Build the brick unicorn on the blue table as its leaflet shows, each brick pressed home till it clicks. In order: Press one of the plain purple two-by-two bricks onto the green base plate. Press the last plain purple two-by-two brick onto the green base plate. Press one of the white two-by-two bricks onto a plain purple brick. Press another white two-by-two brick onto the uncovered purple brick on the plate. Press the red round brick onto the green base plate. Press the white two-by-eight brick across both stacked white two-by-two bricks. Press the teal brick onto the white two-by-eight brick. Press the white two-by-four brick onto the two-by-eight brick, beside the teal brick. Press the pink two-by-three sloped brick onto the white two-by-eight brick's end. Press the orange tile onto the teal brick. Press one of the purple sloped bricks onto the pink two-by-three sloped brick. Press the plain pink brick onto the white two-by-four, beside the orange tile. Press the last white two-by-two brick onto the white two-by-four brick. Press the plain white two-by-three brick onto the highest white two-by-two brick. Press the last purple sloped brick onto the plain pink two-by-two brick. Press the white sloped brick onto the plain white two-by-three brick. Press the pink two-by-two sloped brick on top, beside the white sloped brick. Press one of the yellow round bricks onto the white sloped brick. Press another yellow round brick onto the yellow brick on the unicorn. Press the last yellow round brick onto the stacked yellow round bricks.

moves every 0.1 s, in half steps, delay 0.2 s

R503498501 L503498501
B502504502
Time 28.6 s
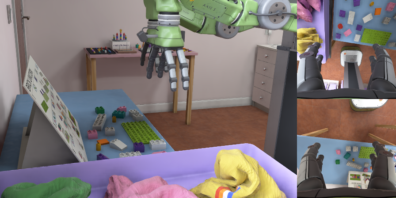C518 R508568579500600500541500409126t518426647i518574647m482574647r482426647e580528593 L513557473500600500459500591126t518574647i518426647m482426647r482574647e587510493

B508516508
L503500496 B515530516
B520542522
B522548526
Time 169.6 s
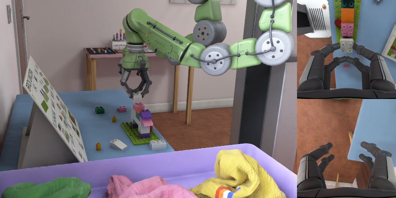C518 R483593649500600500413500451070t518457647i518544647m482543647r482457646e537558601 L490586537500600500405500470024t518520646i518479646m482495641r482505640e556547506

L502512499e504504498
L504512498
L504510498
L502506499
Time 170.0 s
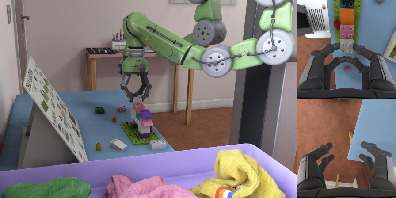C518 R483593649500600500413500451070t518457647i518544647m482543647r482457646e537558601 L490589537500600500404500470024t518520646i518479646m482495641r482505640e557548505

L502504499
L502504499
L502506499
L502504499
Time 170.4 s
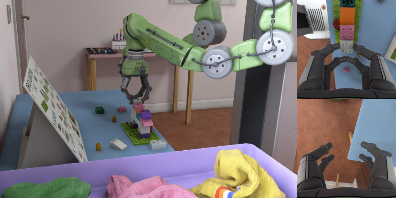C518 R483593649500600500413500451070t518457647i518544647m482543647r482457646e537558601 L490591537500600500404500471024t518520646i518479646m482495641r482505640e558550505

hold
hold
hold
L504510498
L504516498
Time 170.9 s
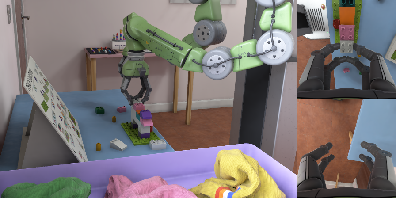C518 R483593649500600500413500451070t518457647i518544647m482543647r482457646e537558601 L490592537500600500404500470024t518520646i518479646m482495641r482505640e558550505

L505518497
L505518497
hold
hold
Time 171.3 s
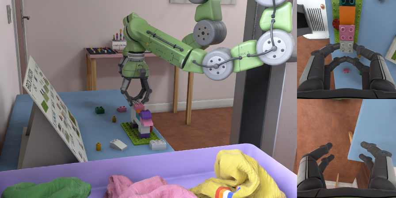C518 R484593649500600500413500451070t518457647i518544647m482543647r482457646e537558601 L490593537499600500404499470024t518520646i518479646m482495641r482505640e558551505

hold
L505512497t500484494i500523491m500513494r500488494
L504508498t500501500i500501500m500501500r500499500
L504506498i500499500m500499500r500501500
L504502498t500501500i500499500m500499499
L504496498501500502500t500501500i500499500m500499499r500501499
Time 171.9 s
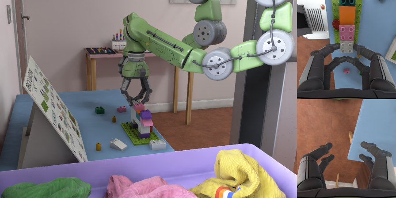C518 R483593649500600500413500451070t518457647i518544647m482543647r482457646e537558601 L490593537499600499404499470026t519521646i518478646m482494642r482506641e558551505

L504490498t500502500i500498500m500498500r500502500
L502478499t500509500i500492500m500485503r500515503
L503464501500498500500t500514500i500487500m500477504r500523505
L500440509500488500500t500517500i500484500m500473504r500528505
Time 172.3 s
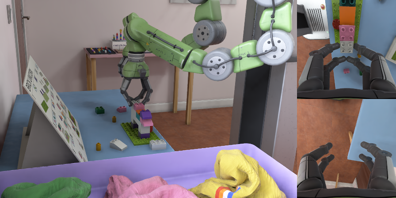C518 R483593649500600500413500451070t518457647i518544647m482543647r482457646e537558601 L490593537499600500404499471031t519523646i518476646m482492641r482508641e558551505

L499422516500472500500t500517500i500483500m500474503r500526503
L497420529500452500500t500516500i500484500m500478501r500522501
L497430538502436499500t500509500r500514500
L496446540502430499500
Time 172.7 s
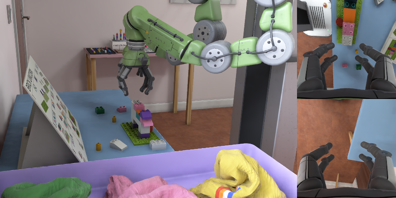C518 R483593649500600500413500451070t518457647i518544647m482543647r482457646e537558601 L490581538499600500408499461067t519542646i518460647m482464646r482536647e556544507

L496462536502434499500m500497500r500503500
L498476530500448500500
L500488521500464500500r500501500
L501498511502478499500
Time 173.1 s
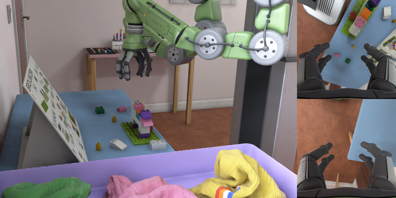C518 R483593649500600500413500451070t518457647i518544647m482543647r482457646e537558601 L489569547500600500437500423086t519551646i518449647m482450646r482550647e552535511

L503502505502488499500
L503502501
hold
L502500499
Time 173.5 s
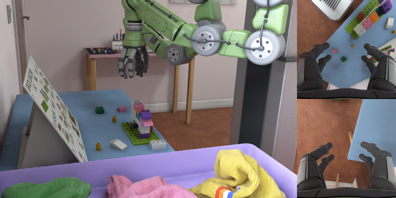C518 R483593649500600500413500451070t518457647i518544647m482543647r482457646e537558601 L489568550500600500453500412086t519551646i518449647m482449647r482551647e550533513

hold
hold
B493495500
B480486500
B467476500
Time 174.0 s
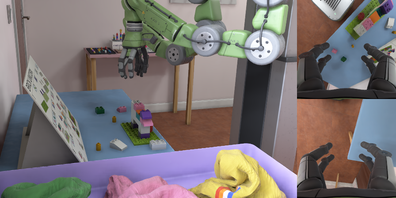C518 R483593649500600500413500451070t518457647i518544647m482543647r482457646e537558601 L489568550500600500453500412086t519551646i518449647m482449647r482551647e550533513

B460470500
B457468500
B461471500
B470478500
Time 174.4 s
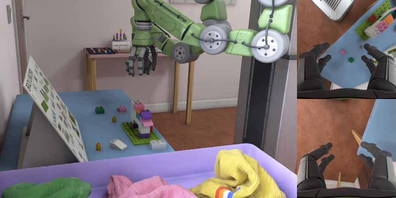C518 R494593664500600500413500451070t518457647i518544647m482543647r482457646e545558613 L499568565500600500453500412086t519551646i518449647m482449647r482551647e559533526

B484488500
hold
hold
hold
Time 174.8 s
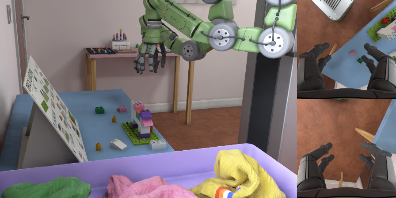C518 R502593676500600499413499451070t518457647i518544647m482543647r482457646e554558626 L507568577500600500453499412086t519551646i518449647m482449647r482551647e568534539

hold
hold
hold
hold
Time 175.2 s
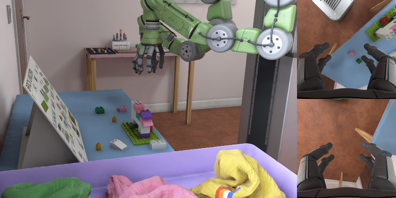C518 R500593674500600500413500451070t518457647i518544647m482543647r482457646e554558626 L505568575500600500453500412086t519551646i518449647m482449647r482551647e567534539

hold
hold
hold
L502488492500494500500
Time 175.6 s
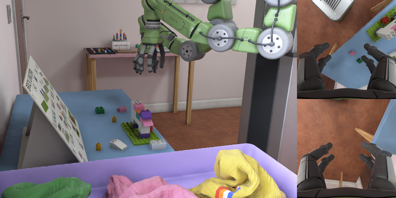C518 R501593674500600500413500451070t518457647i518544647m482543647r482457646e554558626 L506568576500600500453500412086t519551646i518449647m482449647r482551647e568533539

L499478480500484500500
L494478455500468500500
L491482432500452500500
L492490416500442500500
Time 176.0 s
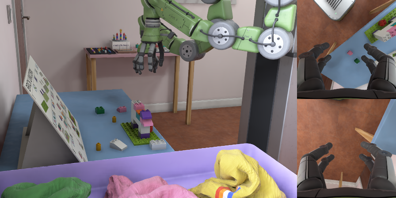C518 R501593675500600500413500451070t518457647i518544647m482543647r482457646e554558626 L505566573500600500461500408086t519551646i518449647m482449647r482551647e568531538

L492498409500436500500
L494504408498432501500
L497508409498432501500
L500512410498434501500
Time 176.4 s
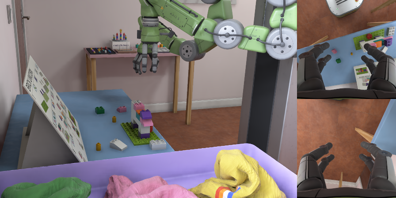C518 R501593674500600500413500451070t518457647i518544647m482543647r482457646e554558626 L503564555500600501504501400086t519551646i518449647m482449647r482551647e570530531

L501514409500434500500
L504518410499434498500
L507522410497434499500
L511526410498436501500
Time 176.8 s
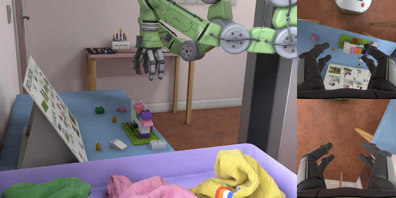C518 R501593674500600500413500451070t518457647i518544647m482543647r482457646e554558626 L502567535500600501552501414086t519551646i518449647m482449647r482551647e573532523

L514530411498436501500
L516534415500436500500
L519538415500436500500e516526478
L521544416497438499500e518520479
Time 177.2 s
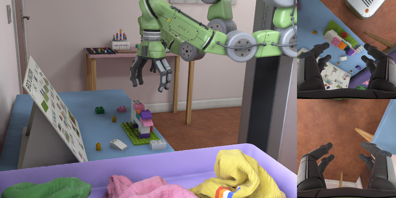C518 R501593674500600500413500451070t518457647i518544647m482543647r482457646e554558626 L504573516500600500586500448086t519551646i518449647m482449647r482551647e575538517

L522550418497440499500e519522481
Re500498500 L522560423498442501500e518530483
L523568429498446501500
L519574442498456501500
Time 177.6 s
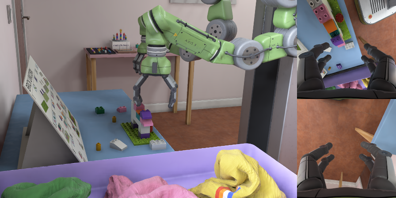C518 R501593674500600500413500451070t518457647i518544647m482543647r482457646e554558626 L508584499500600500600500492086t519551646i518449647m482449647r482551647e579543513

L514576459500468500500
L510566476500482500500
L506550490
L503530496498498501500
